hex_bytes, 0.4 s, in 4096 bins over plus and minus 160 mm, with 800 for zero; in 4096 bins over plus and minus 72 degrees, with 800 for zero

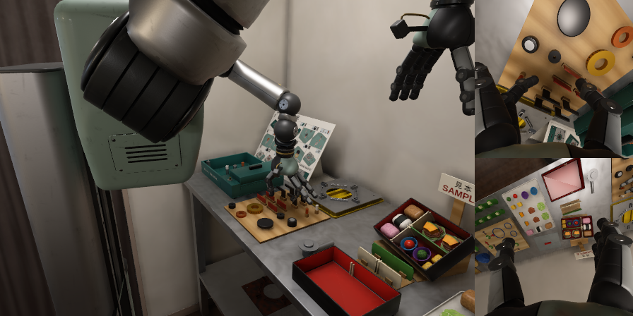R 349 99 558, 0 100 0, -20 0 98, 126, tips 0 -75 145, 23 74 147, 0 74 147, -23 74 147. L 148 493 961, 0 100 1, -86 0 51, 60, tips 0 45 145, 23 -100 131, 0 -32 147, -23 -103 129. Base. Camera 1432, -1 34 94, 100 3 0

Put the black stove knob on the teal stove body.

8027FB7FF8008008000008008008008008008008008008008008008009D160C9BE7F47F974CA9D80079F80280080080080084D7F4800800800800800800
